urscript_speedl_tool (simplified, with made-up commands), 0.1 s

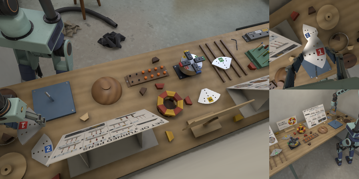R -362 677 175, -1 100 0, -99 -1 -12, 91. Base. Camera 1662, 7 89 45, 100 -8 0

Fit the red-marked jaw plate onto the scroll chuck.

speedl(in_tool([-0.061, -0.220, 0.004, -0.03, 0.02, 0.24]), a=5)
rq_move(116)
set_base([0.000, 0.000, 0.00])
